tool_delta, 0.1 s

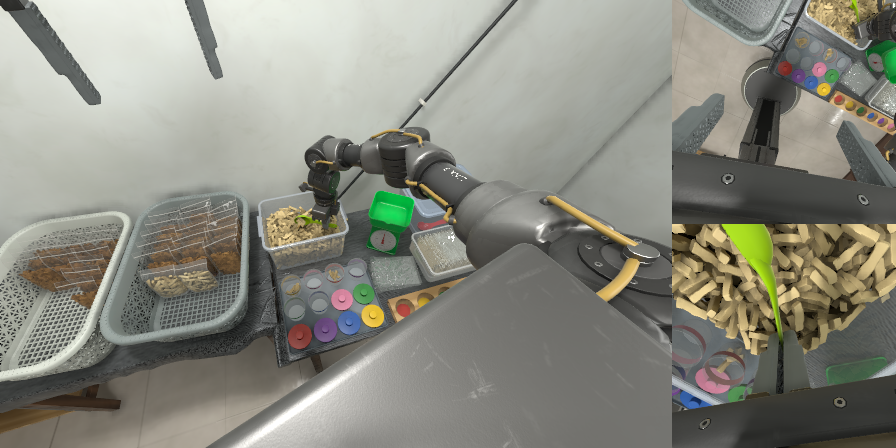R -35 697 544, 0 100 -2, 35 2 94, 2. L -190 112 285, 0 100 0, 87 0 50, 110. Base. Head -30 52. Camera 840, 0 79 62, 100 0 0

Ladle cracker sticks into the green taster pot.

R510499453500500500498 L500500500
